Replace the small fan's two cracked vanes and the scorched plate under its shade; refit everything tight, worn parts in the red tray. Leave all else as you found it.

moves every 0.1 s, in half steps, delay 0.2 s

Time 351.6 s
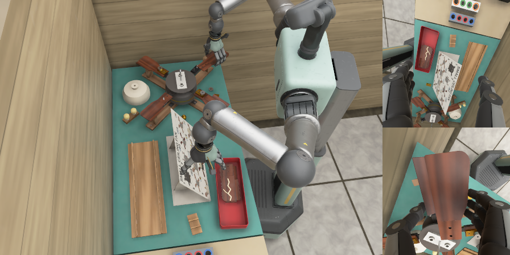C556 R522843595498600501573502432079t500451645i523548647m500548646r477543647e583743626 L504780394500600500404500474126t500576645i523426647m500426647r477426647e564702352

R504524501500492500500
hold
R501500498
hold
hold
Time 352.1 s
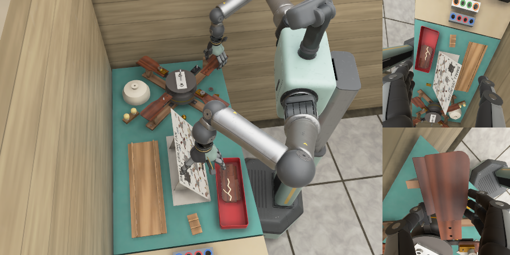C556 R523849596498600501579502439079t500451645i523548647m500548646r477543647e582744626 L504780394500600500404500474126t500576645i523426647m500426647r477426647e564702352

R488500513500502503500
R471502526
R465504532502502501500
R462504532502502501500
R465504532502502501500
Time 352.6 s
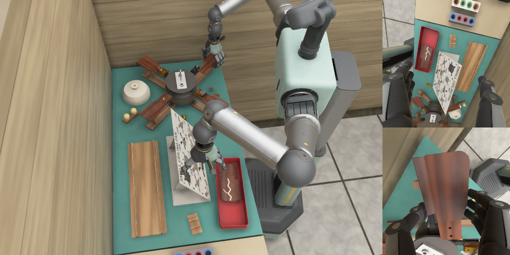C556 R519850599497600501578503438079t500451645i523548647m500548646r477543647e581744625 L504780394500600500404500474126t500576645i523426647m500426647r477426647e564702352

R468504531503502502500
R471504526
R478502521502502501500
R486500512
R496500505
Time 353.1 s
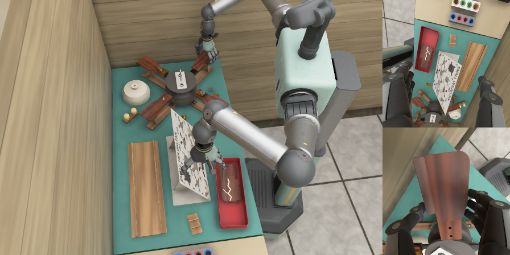C556 R510852607496600503577505437079t500451645i523548647m500548646r477543647e575744624 L504780394500600500404500474126t500576645i523426647m500426647r477426647e564702352

hold
R503498500
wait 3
R501502498
R501504498
R501504498
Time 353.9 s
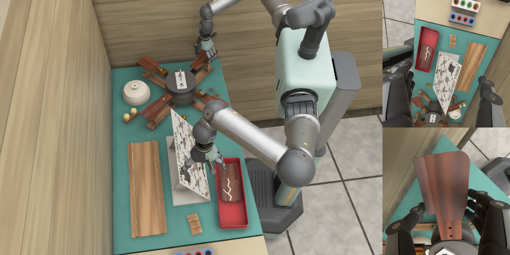C556 R508852609496600503577505436079t500451645i523548647m500548646r477543647e574744623 L504780394500600500404500474126t500576645i523426647m500426647r477426647e564702352

R501502498
R503502500
R503502500
R503502500
R501502498
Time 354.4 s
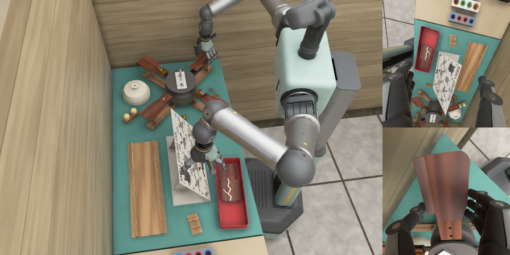C556 R508853609496600503577505436079t500451645i523548647m500548646r477543647e573745623 L504780394500600500404500474126t500576645i523426647m500426647r477426647e564702352

hold
R503500500
hold
hold
R502498497
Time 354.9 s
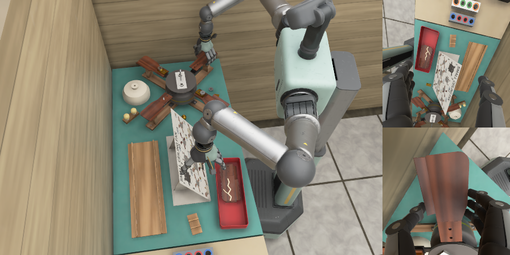C556 R508854609496600503577505436079t500451645i523548647m500548646r477543647e573745623 L504780394500600500404500474126t500576645i523426647m500426647r477426647e564702352

R501498496
R502498497
hold
R504498498
hold
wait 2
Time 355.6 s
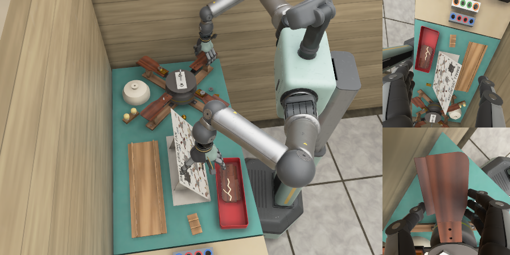C556 R508854608496600503577505436079t500451645i523548647m500548646r477543647e573745623 L504780394500600500404500474126t500576645i523426647m500426647r477426647e564702352

R504498501
hold
R503498502
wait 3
R500498500
hold
R500498500
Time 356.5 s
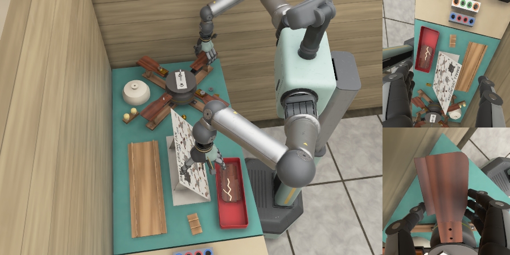C556 R509854609496600503577505436079t500451645i523548647m500548646r477543647e573745623 L504780394500600500404500474126t500576645i523426647m500426647r477426647e564702352

R499498502
hold
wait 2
R501498496
hold
R501500496
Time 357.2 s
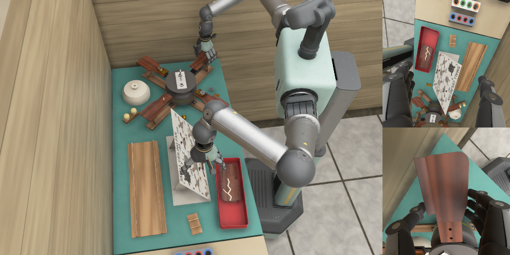C556 R508854609496600503577505436079t500451645i523548647m500548646r477543647e573745623 L504780394500600500404500474126t500576645i523426647m500426647r477426647e564702352

hold
R501498498
hold
hold
R501500498501500498500
R501504498502500494500
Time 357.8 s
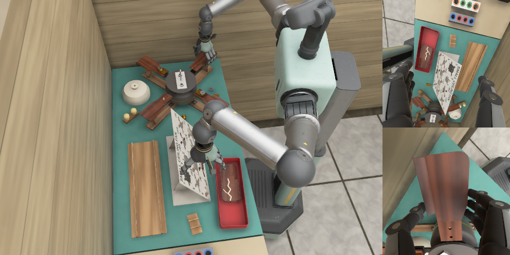C556 R508854608496600503577505436079t500451645i523548647m500548646r477543647e572745623 L504780394500600500404500474126t500576645i523426647m500426647r477426647e564702352

R501508498502500494500
R500510500
R501510498
R501506498
R501504498
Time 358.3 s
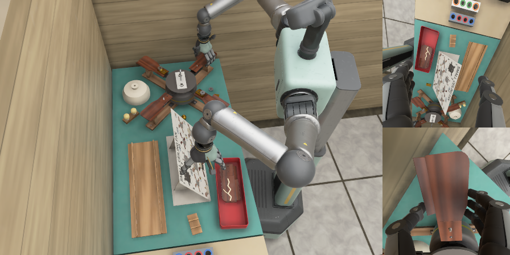C556 R508857608499600504577503436079t500451645i523548647m500548646r477543647e569746622 L504780394500600500404500474126t500576645i523426647m500426647r477426647e564702352

R501504498
R503504500
R503504500
R501504498
R501502498
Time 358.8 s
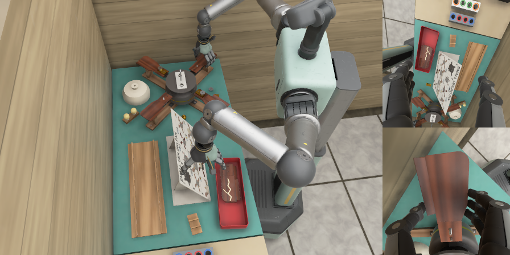C556 R508859609499600504577503436079t500451645i523548647m500548646r477543647e568746621 L504780394500600500404500474126t500576645i523426647m500426647r477426647e564702352

R501502498
R503498500
hold
hold
hold
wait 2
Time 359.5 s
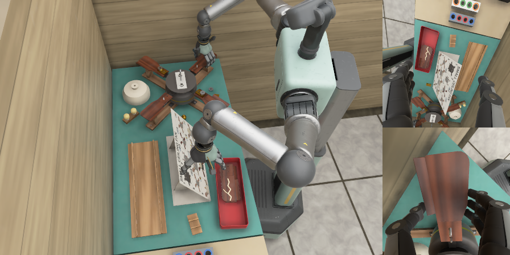C556 R508859608499600504577503436081t500450645i523549647m500549646r477543647e568746621 L504780394500600500404500474126t500576645i523426647m500426647r477426647e564702352

Rt500508500i500494500m500495501r500499501
Rt500501500i500499500m500499500r500499500
Rt500499500i500501500m500501500r500501500
hold
Rt500499500i500501500m500501500r500502500
Ri500501500m500501500
Rt500496500i500505500m500505500r500505500
Rt500492500i500507500m500507500r500511500
Rt500494500m500505500
Ri500502500m500502500
hold
Ri500499500
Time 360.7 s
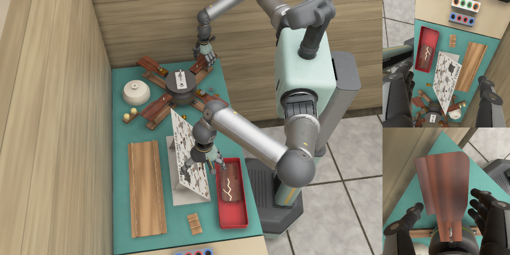C556 R508859609499600504577503436095t500443645i523556647m500556646r477555647e568746621 L504780394500600500404500474126t500576645i523426647m500426647r477426647e564702352

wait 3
R501492498
R501484498
R503474500
R503468500
R501472498
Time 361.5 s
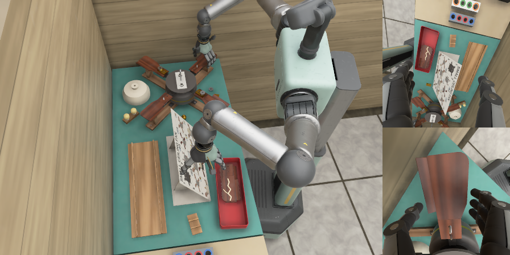C556 R508856609499600505577503436095t500443645i523556647m500556646r477555647e569745622 L504780394500600500404500474126t500576645i523426647m500426647r477426647e564702352

R501480498
R503490500
hold
hold
hold
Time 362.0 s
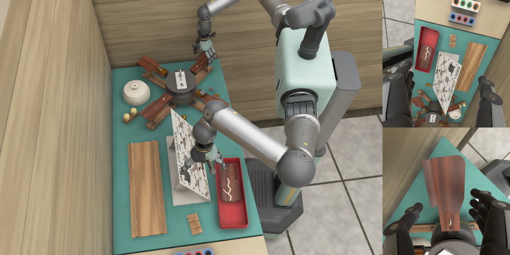C556 R508852609499600504577503436095t500443645i523556647m500556646r477555647e571744622 L504780394500600500404500474126t500576645i523426647m500426647r477426647e564702352

Rt500497501i500507500m500503501r500508499
Rt500491501i500520497m500509501r500524496
Rt500487501i500533491m500514501r500538488
Rt500488500i500534487m500514499r500535486
Rt500493500i500523488m500509499r500522488
Rt500493499i500512492r500510493
Ri500508494r500506495
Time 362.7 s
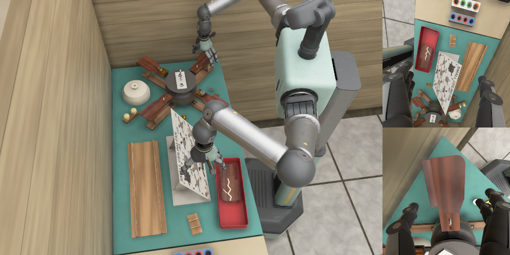C556 R508852609499600504577503436124t500430646i523592637m500571647r477595635e571744622 L504780394500600500404500474126t500576645i523426647m500426647r477426647e564702352

Ri500505497
R501498498t500501499i500503497m500498500r500502498
R501496491500502500500t500506500m500494500
R503494482500504500500t500509500m500491500
R503492468500506500500t500510500m500490500
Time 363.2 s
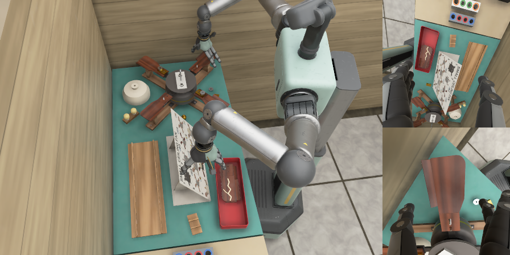C556 R508852608499600504577503436126t500425645i523602630m500573647r477603629e571744622 L504780394500600500404500474126t500576645i523426647m500426647r477426647e564702352

R505488452500510500500t500510500m500490500
R506484433500514500500t500508500m500490500
R507482419498516499500t500506500m500490500
R507480409498518499500t500506499m500489500e461490482
R506480406500520500500t500506499m500489499
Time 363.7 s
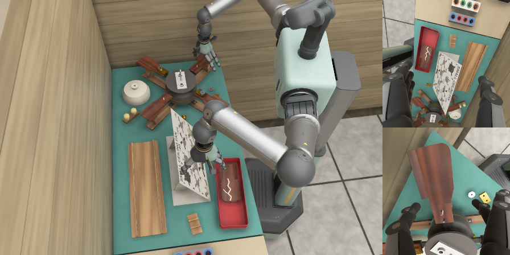C556 R508849596500600504571503429100t500439646i523598633m500557647r477602629e567744621 L504780394500600500404500474126t500576645i523426647m500426647r477426647e564702352

R506482403499520502500t500507499m500489495
R507488401497520500500t500508500m500489491
R507490401497520500500t500509500m500489488
R507494401497520500500t500509497m500490488e439498461 Le498498503
R506496403497520500500t500509494m500490492e439498458
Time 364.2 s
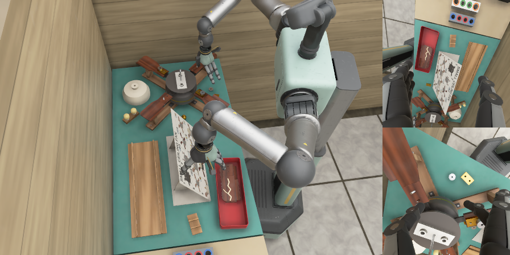C556 R509845572501600503558502419075t500447645i523598633m500540642r477602629e557743616 L504780394500600500404500474126t500576645i523426647m500426647r477426647e564702351

R506498403497522500500t500509491m500496497e437504450
R507498401497522500500t500509488m500497499e437504447
R507498404497520500500t500510489e436496439 Le496494502
R507500404499520502500t500509492e434488428
R507500404499520502500t500501503i500504496m500495499r500499501e440496430
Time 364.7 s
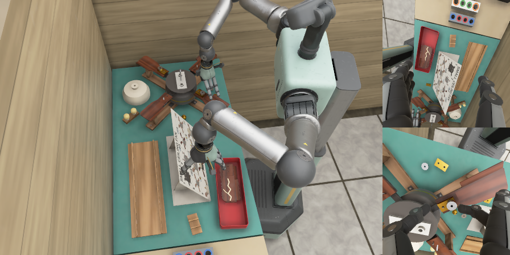C556 R511844543501600501540500408047t500464634i523598633m500528631r477602629e537743601 L504780394500600500404500474126t500576645i523426647m500426647r477426647e564701352

R507500404497520500500t500495504i500505496m500499500r500501500e447508427
R506504403497520500500t500498499e449516424
R505514407499520502500t500503497e452522419
R505530410499520502500e458528418
R506548423497516500500
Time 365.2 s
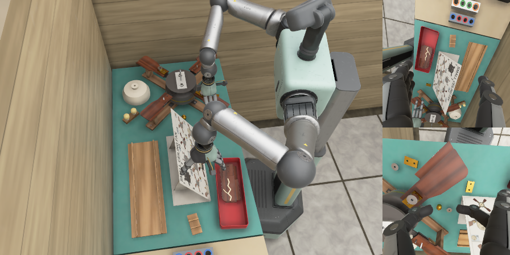C556 R513845519501600500524500403042t500466632i523600632m500526630r477603629e525743584 L504780393500600500404500474126t500576645i523426647m500426647r477426647e564702352

R504558439496512502500t500503499r500501499
R504570456498510503500
R504576474499506502500
R505578486
R501570496
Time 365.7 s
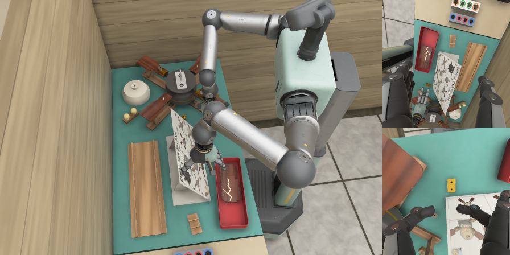C556 R514861498500600499509499400038t500470629i523602630m500526630r477601630e517758564 L504780393500600501404500474126t500576645i523426647m500426647r477426647e564702352

R502562501
R502550501
R503534502
R503518502
R502506501
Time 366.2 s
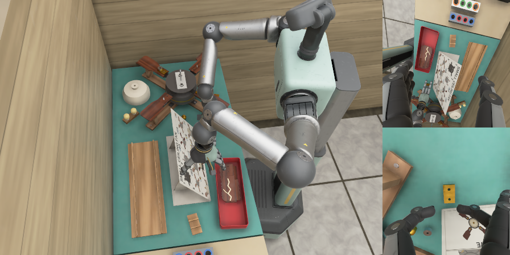C556 R514877497501600499509499400038t500471629i523602630m500526630r477601630e518767561 L504780393500600501404500474126t500576645i523426647m500426647r477426647e564702352

hold
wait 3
R502500504
R501500506
hold
hold
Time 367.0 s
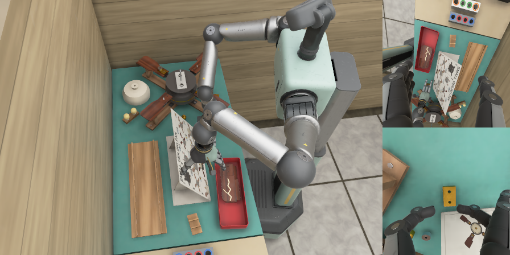C556 R514880497500600498509498400038t500471629i523602630m500526630r477601630e519769561 L504780393500600501404500474126t500576645i523426647m500426647r477426647e564702352

hold
R509510491500504500500
R513524482500506500500
R512530487
R505528496
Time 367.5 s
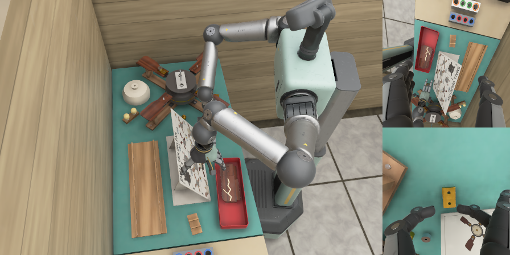C556 R515883495500600499506499400038t500471629i523602630m500526630r477601630e519771559 L504780393500600501404500474126t500576645i523426647m500426647r477426647e564702352

R502522501
R500516503
R502508504
R503502502
hold
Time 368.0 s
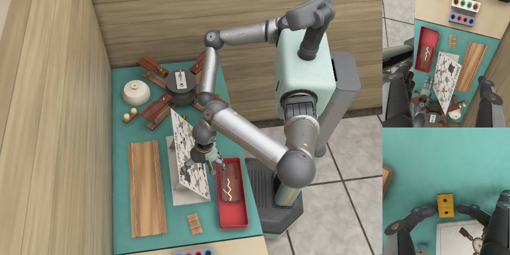C556 R515888495500600499506499400038t500471629i523602630m500526630r477601630e520775558 L504780393500600501404500474126t500576645i523426647m500426647r477426647e564702352

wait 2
R502502501
R502504501
hold
R502502501
R502504501
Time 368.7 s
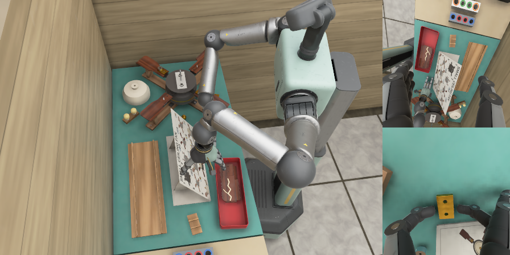C556 R515889495500600499506499400038t500471629i523602630m500526630r477601630e520775558 L504780393500600501404500474126t500576645i523426647m500426647r477426647e564702352

R502504501
R502504501
R503504502
R503504502
R503498502
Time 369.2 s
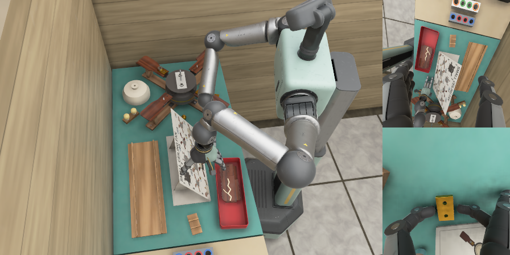C556 R515890495500600499506499400038t500471629i523602630m500526630r477601630e520776557 L504780393500600501404500474126t500576645i523426647m500426647r477426647e564702352

Rm500501501
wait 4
R500502503
R500506503
R502506501t500504500m500497500
Rt500507501m500493501
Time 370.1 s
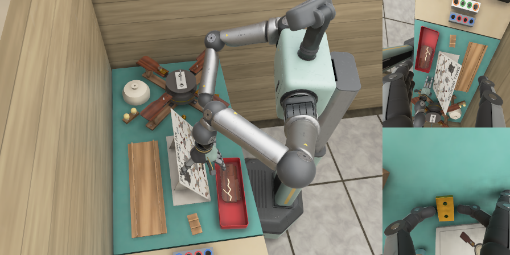C556 R515890495500600498506498400038t500471628i523602630m500527630r477601630e521776557 L504780393500600501404500474126t500576645i523426647m500426647r477426647e564702352

Rt500510501m500490501
R503504502t500510501m500489501
R503504502t500503501m500496501
Rt500498499i500499500m500496498r500500499
R503504502t500501497i500497503m500491495r500497502
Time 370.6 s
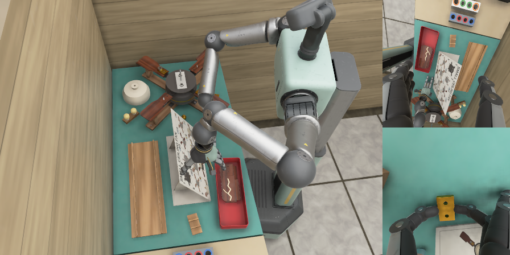C556 R515890495500600499506499400025t500478630i523602630m500521631r477601630e521776557 L504781393500600501404500474126t500576645i523426647m500426647r477426647e564702352

Rt500504496i500494505m500487493r500494505
Ri500493506m500489494r500493506
Rt500509497i500492506m500488495r500492506
R503504507i500492506r500492506
Ri500492506
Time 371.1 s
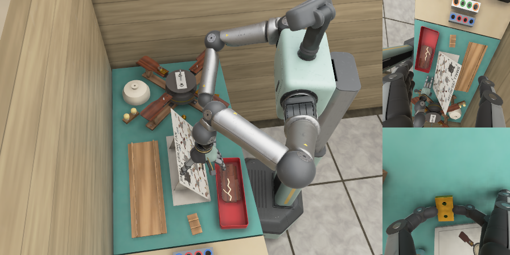C556 R515890494500600497506497400024t500476628i523598634m500518629r477598634e521776558 L504780393500600501404500474126t500576645i523426647m500426647r477426647e564702352

Rm500487495
hold
R501506508504502501500
hold
hold
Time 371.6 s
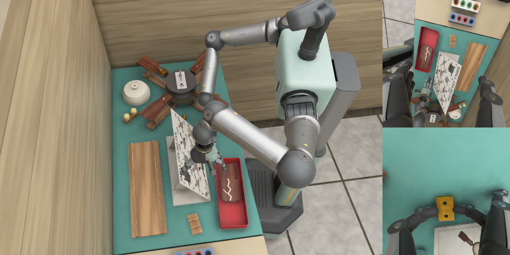C556 R515890494500600496505496400024t500477628i523596635m500519630r477596635e521776559 L504780393500600501404500474126t500576645i523426647m500426647r477426647e564702352

R501504508
R501500508
R501496508
R503494507i500494504m500487493r500494505
R502490504
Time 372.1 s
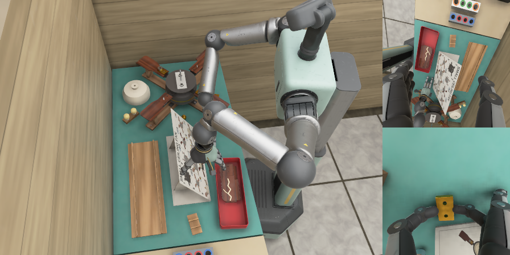C556 R515889494500600496505496400024t500477629i523594637m500519631r477594636e521776559 L504781393500600501404500474126t500576645i523426647m500426647r477426647e564702352

R502486504
R503482502
R502476501
R498460506502498501500
R493444517500494500500
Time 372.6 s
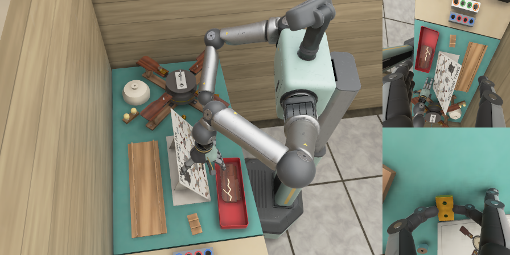C556 R515885495500600498505498400024t500477629i523585643m500519630r477588641e520774559 L504780393500600501404500474126t500576645i523426647m500426647r477426647e564702352

R482426536501488498500
R470416555503482500500e496430544
R453408572504476501500e500416552
R439408584504470501500
R429418582506468499500
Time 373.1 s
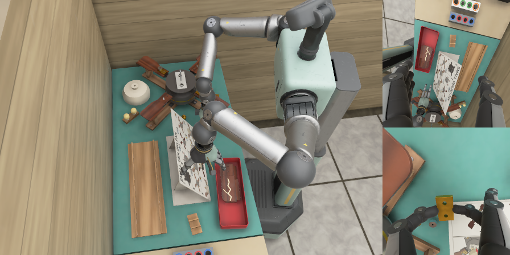C556 R508866506500600500519500402024t500477629i523584643m500519630r477587641e519758570 L504780393500600501404500474126t500576645i523426647m500426647r477426647e564702352

R425434574506466499500
R418452566504466501500
R412470557504466501500
R407486547504466501500e490476480
R400494536505466504500
